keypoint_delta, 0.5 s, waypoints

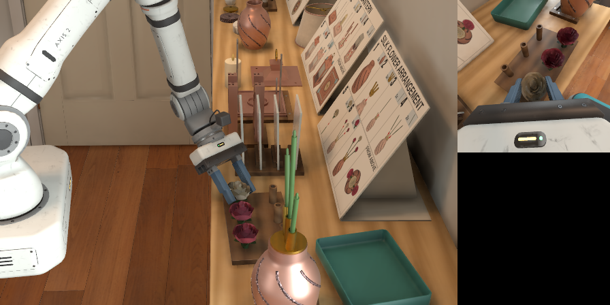R 22 809 1229, 48 70 -53, -74 0 -67, 47. Base. Camera 1613, 0 50 87, 100 0 0

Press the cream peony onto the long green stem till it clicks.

R502471494488500491510500510 B500500500
